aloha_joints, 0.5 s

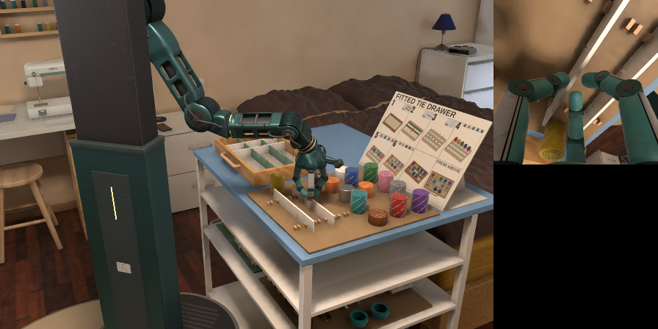R joints 88 22 72 28 -65 132, 148 -477 61, 0 0 -100, -70 71 0, 18, tips 0 -18 153, 15 9 152, -15 8 153. Torso joints 739. Base. Camera -1150 -758 724, 86 32 -39, 34 -94 -3
[1.528, 0.392, 1.249, 0.495, -1.132, 2.312, 0.12, 0.000, -0.018, 0.153, 0.015, 0.009, 0.152, -0.015, 0.008, 0.153, 0.739, 0.000, 0.000, 0.000]

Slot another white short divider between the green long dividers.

[1.528, 0.396, 1.170, 0.514, -1.065, 2.271, 0.14, 0.000, -0.019, 0.153, 0.016, 0.009, 0.152, -0.016, 0.009, 0.153, 0.739, 0.000, 0.000, 0.000]
